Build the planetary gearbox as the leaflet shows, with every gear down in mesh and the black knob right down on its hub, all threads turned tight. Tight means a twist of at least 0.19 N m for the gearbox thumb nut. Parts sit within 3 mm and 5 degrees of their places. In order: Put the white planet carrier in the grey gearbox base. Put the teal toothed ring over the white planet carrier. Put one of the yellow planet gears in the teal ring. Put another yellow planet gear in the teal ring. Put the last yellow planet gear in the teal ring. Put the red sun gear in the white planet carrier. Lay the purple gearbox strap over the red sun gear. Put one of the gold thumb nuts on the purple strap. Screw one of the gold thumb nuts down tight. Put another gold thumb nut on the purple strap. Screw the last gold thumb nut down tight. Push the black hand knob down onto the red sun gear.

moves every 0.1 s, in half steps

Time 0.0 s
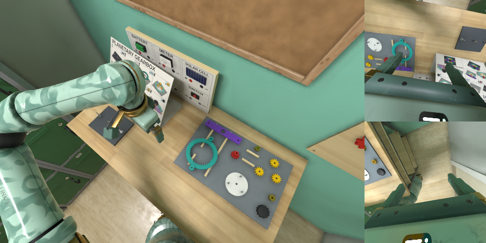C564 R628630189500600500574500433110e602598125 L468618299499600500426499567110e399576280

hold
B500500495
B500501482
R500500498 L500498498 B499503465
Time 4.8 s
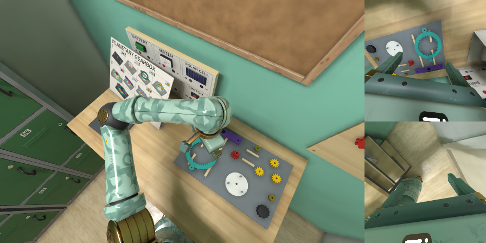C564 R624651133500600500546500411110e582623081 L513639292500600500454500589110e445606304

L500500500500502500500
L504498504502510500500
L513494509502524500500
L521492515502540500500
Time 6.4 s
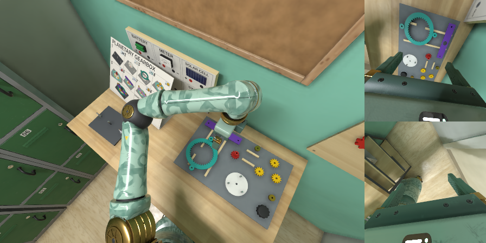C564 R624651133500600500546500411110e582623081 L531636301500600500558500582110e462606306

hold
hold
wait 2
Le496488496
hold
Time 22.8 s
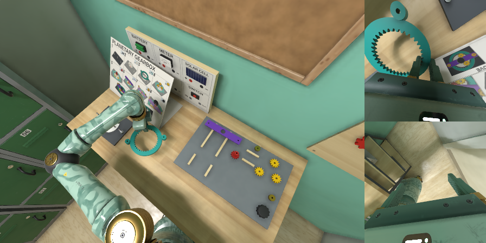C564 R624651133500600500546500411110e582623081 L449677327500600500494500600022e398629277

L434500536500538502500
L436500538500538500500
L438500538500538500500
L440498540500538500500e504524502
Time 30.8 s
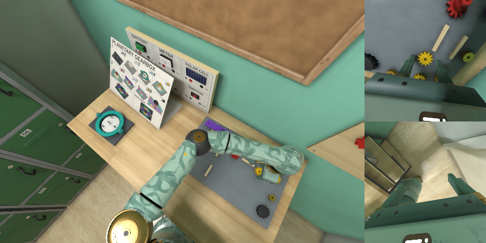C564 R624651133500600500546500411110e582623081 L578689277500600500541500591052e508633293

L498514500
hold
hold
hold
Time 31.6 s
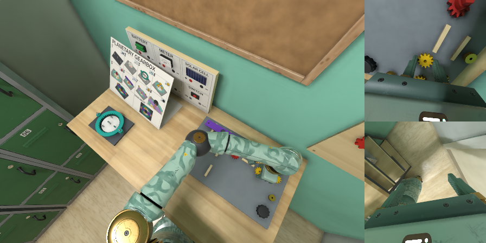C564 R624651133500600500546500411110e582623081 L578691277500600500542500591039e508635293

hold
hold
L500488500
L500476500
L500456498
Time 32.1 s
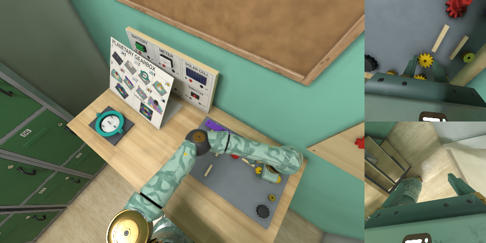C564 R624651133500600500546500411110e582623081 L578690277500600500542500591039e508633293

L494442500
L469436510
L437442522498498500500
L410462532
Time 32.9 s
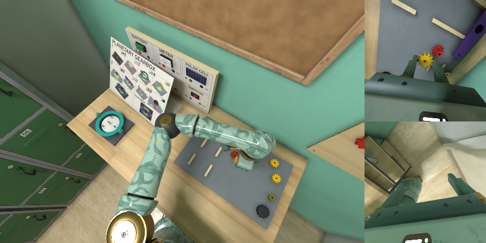C564 R624652133500600500546500411110e582623081 L553675286501600500541500591039e480626307

L388500539
L386500539500498502500
L386500537
L386500537
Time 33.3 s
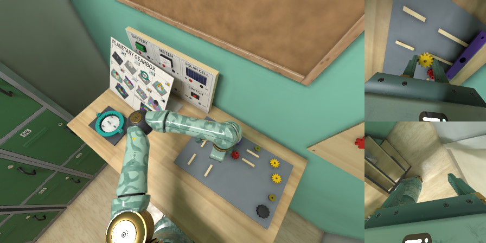C564 R624651133500600500546500411110e582623081 L530675294501600500540499592039e455627309

L388500537
L386500539
L386500539
L386500539
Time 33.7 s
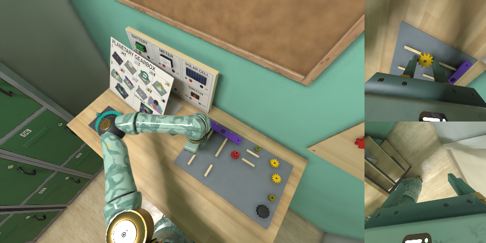C564 R624651133500600500546500411110e582623081 L504675302500600500540500592039e431627303

L386500539500498502500
L386500537
L386500537e412510437
L384500537e422514435
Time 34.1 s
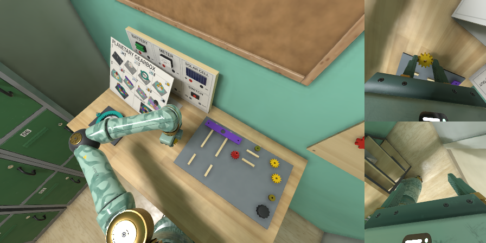C564 R624651133500600500546500411110e582623081 L481675310500600500540500592039e411628291

L386500537e430514434
L386500537500498500500e444514437
L386500537e452516441
L386500537e463518448
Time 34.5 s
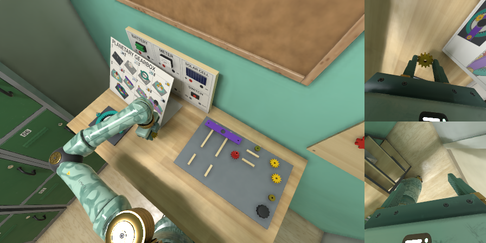C564 R624652133500600500546500411110e582623081 L457675318501600500539500592039e398632277

L386500537e471516456
L386500537e478516461
L388500537500498502500e482516467
L388500537e489518477
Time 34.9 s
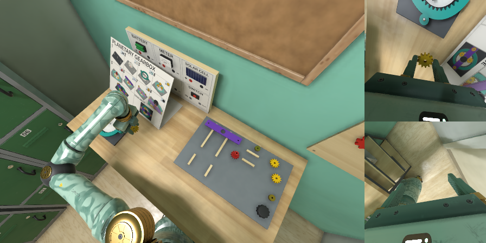C564 R624652133500600500546500411110e582623081 L434675326501600500538500592039e393635269

L388502537e493518482
L392506535e500520494
L402510532e502522496
L423510525e504518502
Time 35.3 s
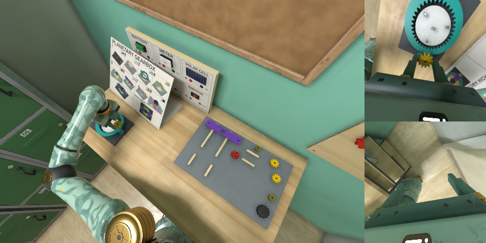C564 R624651133500600500546500411110e582623081 L413677334501600500538500593039e392640267

L449508515e504514504
L476504507
L492500502
hold
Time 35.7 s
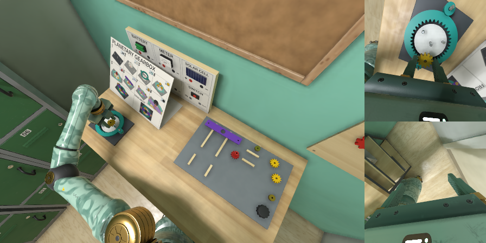C564 R624651133500600500546500411110e582623081 L406678336500600500538500593039e393641267

hold
L500508500
L500520500500502500500
L500530498
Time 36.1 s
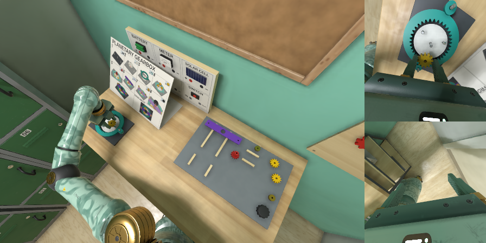C564 R624651133500600500546500411110e582623081 L406680336500600500539500592039e393643267

L500532498500502500500
L500526498500502500500
L500520500
L500516500
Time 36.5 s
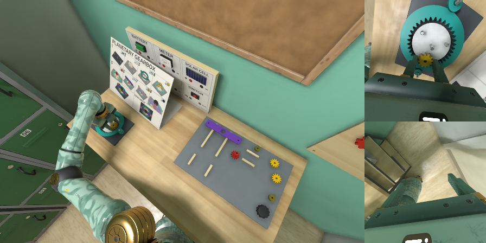C564 R624651133500600500546500411110e582623081 L406686336500600500540500592039e394646266

L498514500
hold
L500502498
hold
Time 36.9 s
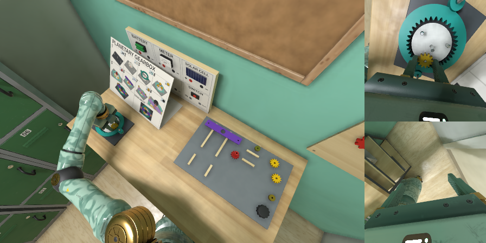C564 R624651133500600500546500411110e582623081 L406687336500600500540500592039e394647266

hold
L498500500500500500510
L498500500500500500507e502506500
L500498500e502504502
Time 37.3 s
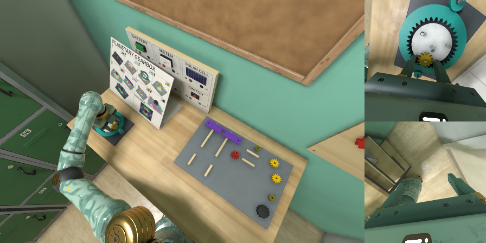C564 R624651133500600500546500411110e582623081 L406687336500600500539500592046e394648266

Le502504502
L500494500
L500472500
L506446500500500500506
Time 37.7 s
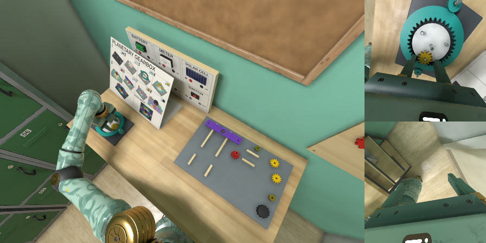C564 R624651133500600500546500411110e582623081 L406684336500600500539500592046e394647266

L534440492500502500500
L567448484500506500500
L593470476500508500500e498470506
L607490473500508500500e505488512
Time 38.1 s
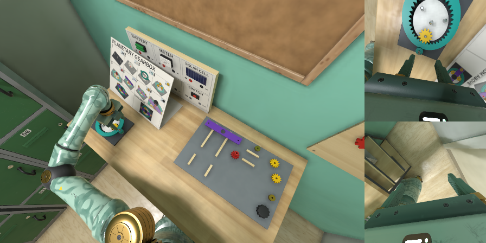C564 R624651133500600500546500411110e582623081 L421675332499600501543500590052e392638267

L611500473498508498500e509490519
L612502471498508498500e516488529
L612504471500508498500
L612504471500508498500
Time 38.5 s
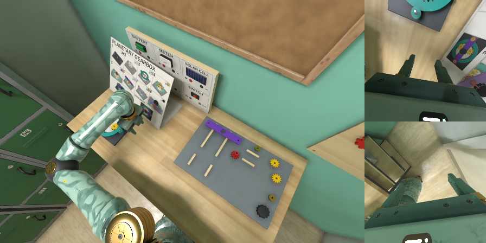C564 R624651133500600500546500411110e582624081 L444676326499600501548500588052e395635273

L612502471498508498500
L612502471498508500500e541486556
L612502471500508500500e548492557
L614502471500508498500e558490561
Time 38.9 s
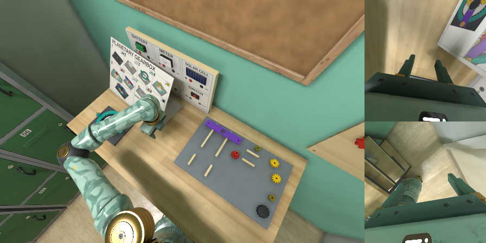C564 R624651133500600500546500411110e582623081 L468676320499600500553500585052e403632284

L612502471500508498500e564490560
L612502471500508498500
L612502471500508498500
L614504471500508498500
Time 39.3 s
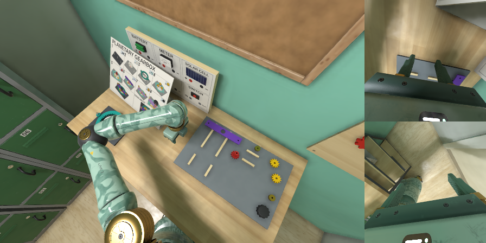C564 R624651133500600500546500411110e582623081 L491677313499600500558501581052e418629297

L612502471500508498500
L612502471500508498500
L612502471500508498500
L614502471502508498500
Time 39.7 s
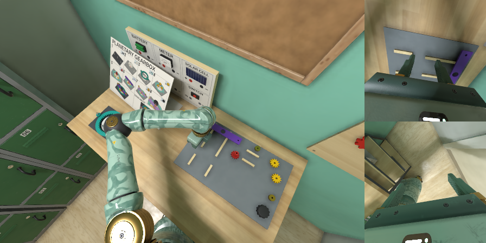C564 R624651133500600500546500411110e582623081 L514678307499600499563501578052e439626306

L612500471502508498500
L612500471500508498500
L612502471500508498500
L612502471502508498500
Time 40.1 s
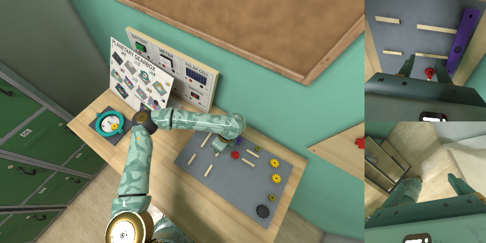C564 R624651133500600500546500411110e582623081 L538678301499600499567501574052e463626309

L612502471502508498500
L612500471500508498500e611494477
L610500471500508498500e608494469
L610500471502508498500
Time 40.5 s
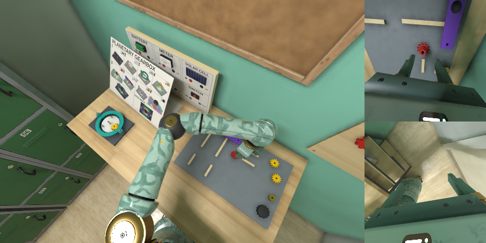C564 R624651133500600500546500411110e582623081 L558678296499600499571501571052e487625304

L610502471502508498500
L610502471502508498500
L611502473502508498500
L611504473502508496500
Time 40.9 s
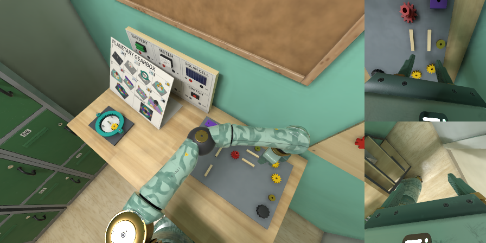C564 R624651133500600500546500411110e582623081 L584679289499600499575502566052e510626292

L595520476502506496500
L573538482502504498500
L542544491
L514536499502502498500
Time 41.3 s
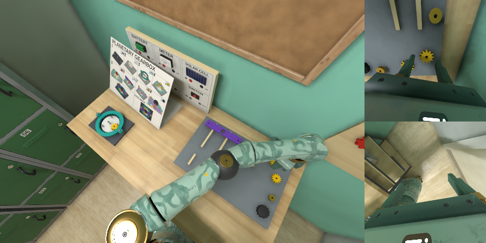C564 R624652133500600500546500411110e582623081 L597687285499600499577501564052e526630274

L502520504
hold
hold
hold
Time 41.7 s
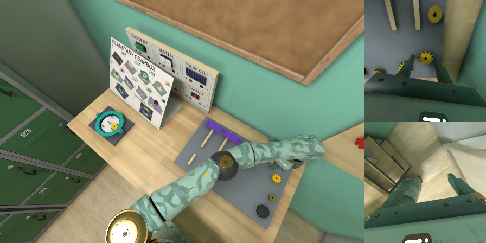C564 R624651133500600500546500411110e582623081 L598689285500600500577500563052e526632273

L498504502502502500500
L498510502500504500500
L500512500500504500500
L500510500
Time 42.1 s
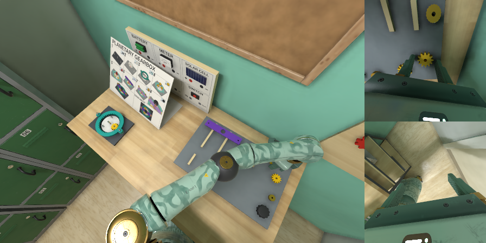C564 R624651133500600500546500411110e582623081 L598691286500600500579500562052e527633273

hold
hold
hold
L498500500500500500473
hold
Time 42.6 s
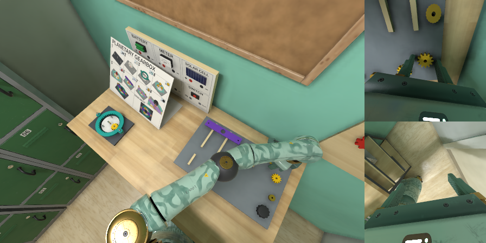C564 R624651133500600500546500411110e582623081 L598691286500600500579500562050e526633273

hold
L500498500
hold
hold
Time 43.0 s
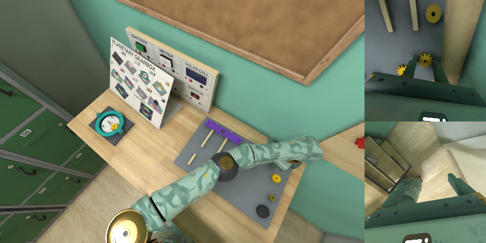C564 R624651133500600500546500411110e582623081 L598691286500600500579500562039e527633272

hold
L498488500
L498476500
L500456500
